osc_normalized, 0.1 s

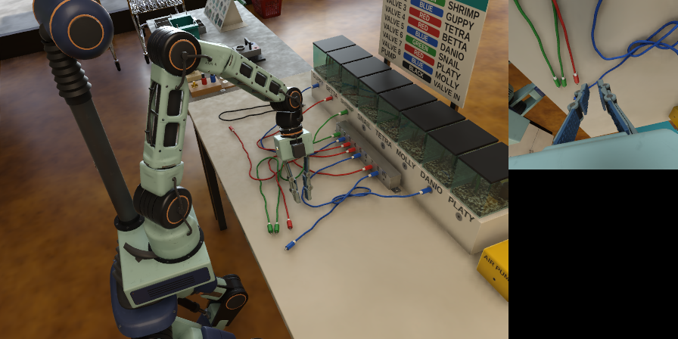R 408 34 95, -1 -34 -94, 100 -5 0, 22. Base. Camera 75 -794 929, 18 75 -63, 94 -32 -10

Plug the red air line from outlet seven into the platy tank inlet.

[-0.105, -0.015, -0.077, 0.001, 0.004, -0.126, 0.69, 0.000, 0.000, 0.000]
